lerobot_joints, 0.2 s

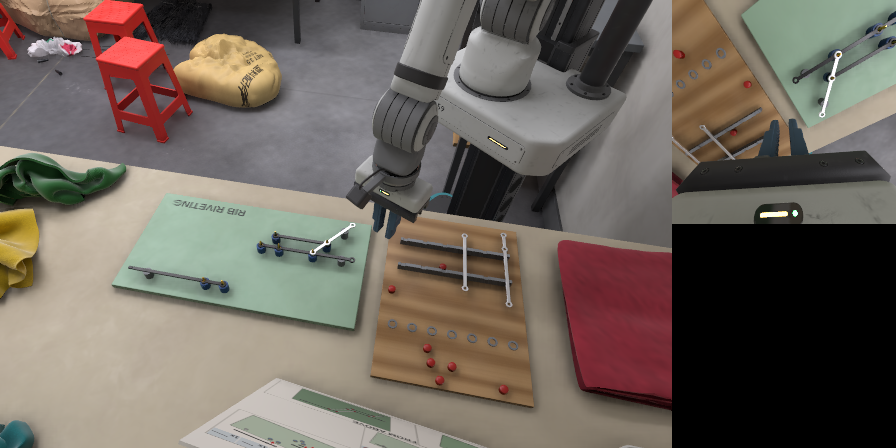R joints -16 32 120 -1 28 3, 498 121 82, 0 0 -100, 23 -97 0, 13. Torso joints 525. Base. Camera 869 408 650, -42 -47 -77, -76 65 2
{"j1.pos": -15.6, "j2.pos": 32.2, "j3.pos": 119.6, "j4.pos": -0.6, "j5.pos": 28.0, "j6.pos": 3.0, "grip.pos": 12, "t1.pos": 524.8, "forward.pos": 0.0, "left.pos": 0.0, "turn_left.pos": 0.0}

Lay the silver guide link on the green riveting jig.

{"j1.pos": -21.0, "j2.pos": 30.7, "j3.pos": 122.9, "j4.pos": -0.1, "j5.pos": 26.1, "j6.pos": 1.0, "grip.pos": 12, "t1.pos": 524.8, "forward.pos": -0.1, "left.pos": 0.0, "turn_left.pos": 0.0}
